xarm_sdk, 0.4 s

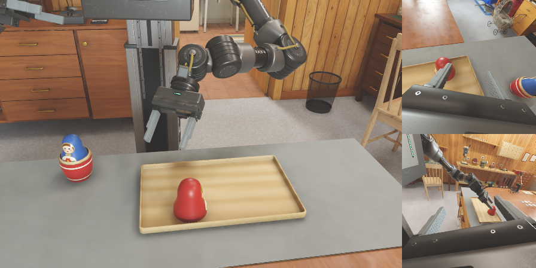R 378 -169 1109, 6 98 -17, 92 2 40, 110. L 607 147 896, 77 -25 -58, -31 -95 0, 76. Camera 1201 239 1292, -84 -2 -54, -3 100 2
right.set_servo_cartesian([377.7, -168.6, 1109.2, 112.8, -64.3, 156.0])
right.set_gripper_position(850)
left.set_servo_cartesian([607.0, 147.1, 896.5, -179.8, -54.5, -18.1])
left.set_gripper_position(587)

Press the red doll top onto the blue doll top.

right.set_servo_cartesian([377.5, -168.3, 1109.4, 112.9, -64.3, 156.0])
left.set_servo_cartesian([638.4, 208.5, 872.7, -180.1, -54.7, -15.3])
